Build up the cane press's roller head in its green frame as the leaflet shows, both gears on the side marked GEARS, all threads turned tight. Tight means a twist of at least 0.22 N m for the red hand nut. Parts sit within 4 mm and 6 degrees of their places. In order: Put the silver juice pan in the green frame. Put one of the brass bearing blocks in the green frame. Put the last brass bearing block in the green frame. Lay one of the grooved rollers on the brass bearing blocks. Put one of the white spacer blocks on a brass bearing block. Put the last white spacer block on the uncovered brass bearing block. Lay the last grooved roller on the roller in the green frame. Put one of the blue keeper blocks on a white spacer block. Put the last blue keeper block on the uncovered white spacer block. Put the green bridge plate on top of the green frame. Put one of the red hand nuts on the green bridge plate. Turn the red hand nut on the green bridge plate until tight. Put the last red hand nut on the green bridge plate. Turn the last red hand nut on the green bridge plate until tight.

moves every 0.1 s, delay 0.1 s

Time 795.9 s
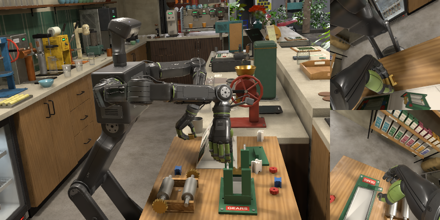C516 R549641556517596520466525409044t515517624i521576626m504576625r488577622l473578609e474576556 L518672690522597509597478505024t514495626i520457619m504455617r489456613l477453603e539593751

B509437470
B509438470
B509440471
B509444472
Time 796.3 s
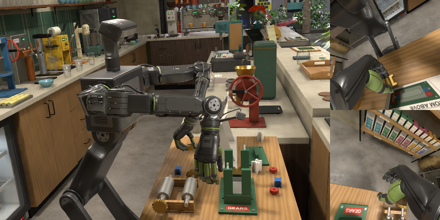C516 R533641519519596518458525413044t515517624i521576626m504576625r488577622l473578609e458576526 L515672655523597507597478496024t514495626i520457619m504455617r489456613l477453603e541593715

B508448474
B507454477
B506459480
B505467484
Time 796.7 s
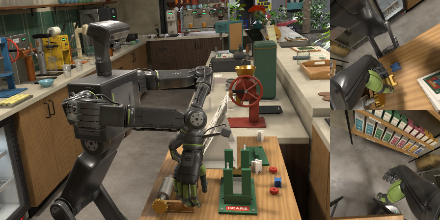C516 R517641488521596517451525416044t515517624i521576626m504576625r488577622l473578609e443576502 L509672626523597506597478488024t514495626i520457619m504455617r489456613l477453603e541593684

B504475488
B503483492
B502492496
hold
